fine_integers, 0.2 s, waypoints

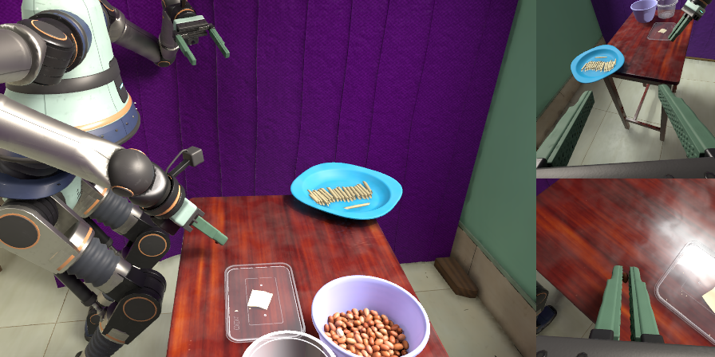R 356 -445 44, 53 34 -77, 54 -84 0, 8. L 360 35 254, 38 -81 -45, -92 -38 -9, 80. Camera 351 -1101 516, 13 87 -48, 99 -13 2
35622,-44453,4368,-26777,-7876,-9534,765,35955,3478,25397,18801,-13399,12382,8000

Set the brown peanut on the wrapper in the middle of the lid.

36398,-46174,4368,-26772,-7869,-9537,808,35958,3475,25394,18801,-13400,12381,8000
